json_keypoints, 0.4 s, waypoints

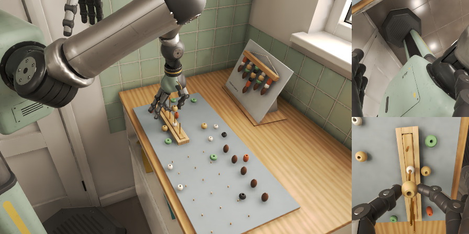R 472 -276 127, 2 -1 -100, -90 44 -2, 19, tips 0 -20 144, 23 79 145, 0 16 146, -23 85 142. L 227 -168 481, -22 3 -98, -82 -55 17, 126, tips 0 76 145, 23 -74 147, 0 -74 147, -23 -74 147. Camera -141 -803 728, 60 50 -63, 65 -76 1
{"right": {"points": [469.4, -274.7, 247.4, 489.0, -285.0, 127.9, 454.3, -267.9, 127.0], "thumb": [0.0, -20.1, 144.4], "index": [23.0, 79.1, 144.6], "middle": [0.0, 16.4, 145.9], "ring": [-23.0, 85.3, 142.4]}, "left": {"points": [252.5, -172.0, 597.8, 166.7, -208.5, 492.8, 286.5, -128.4, 468.6], "thumb": [0.0, 75.7, 144.9], "index": [23.0, -74.1, 146.5], "middle": [0.0, -74.1, 146.5], "ring": [-23.0, -74.1, 146.5]}}

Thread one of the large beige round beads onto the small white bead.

{"right": {"points": [467.1, -274.2, 228.1, 482.0, -282.0, 108.7, 460.7, -271.5, 107.8], "thumb": [0.0, -12.6, 142.1], "index": [23.0, 78.4, 145.1], "middle": [0.0, 6.1, 142.1], "ring": [-23.0, 88.7, 140.0]}, "left": {"points": [252.5, -172.1, 597.9, 166.6, -208.6, 492.8, 286.4, -128.6, 468.7]}}
